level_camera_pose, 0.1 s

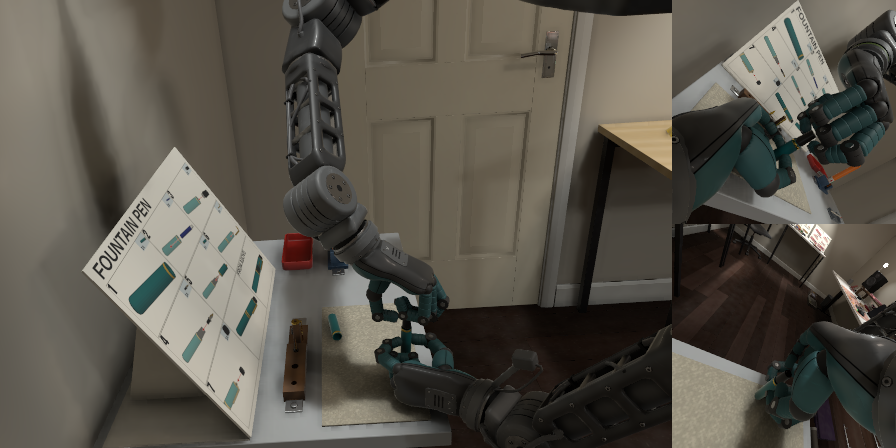R 74 481 643, 3 100 -4, 98 -3 -17, 13, tips 18 27 107, 18 67 108, 6 44 74, -10 40 66. L 69 514 657, -19 0 98, 98 -1 19, 3, tips 18 -33 107, 19 -58 108, 6 -45 63, -10 -43 56. Base. Camera 559, -2 44 90, 100 6 0
R519620411503600496598497483013t500500500i500500500m500500500r500500500 L517628414481500598598499519003t500500500i500500500m500500500r500500500 B500500500

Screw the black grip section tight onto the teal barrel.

R519620411504600499598496518014 L517628414481500598598499519000t500494497i501504498
